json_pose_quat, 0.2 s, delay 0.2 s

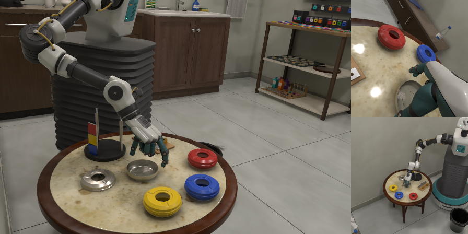R 432 -488 548, -2 0 -100, 100 -7 -2, 96, tips 15 -9 124, 24 105 125, 6 103 126, -10 41 66, -21 40 59. Base. Camera 755 -1259 1030, -28 88 -38, 94 33 6
{"arm": {"position": [0.432, -0.488, 0.548], "rotation": [0.008, -0.730, -0.683, 0.008], "gripper": 0.096, "thumb": [0.015, -0.009, 0.124], "index": [0.024, 0.105, 0.125], "middle": [0.006, 0.103, 0.126], "ring": [-0.010, 0.041, 0.066], "little": [-0.021, 0.040, 0.059]}, "base": [0.000, 0.000, 0.000]}

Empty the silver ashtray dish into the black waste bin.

{"arm": {"position": [0.431, -0.492, 0.549], "rotation": [0.009, -0.690, -0.724, 0.008], "thumb": [0.015, -0.013, 0.123], "index": [0.024, 0.106, 0.124], "middle": [0.006, 0.106, 0.125], "ring": [-0.010, 0.041, 0.065], "little": [-0.021, 0.039, 0.060]}}
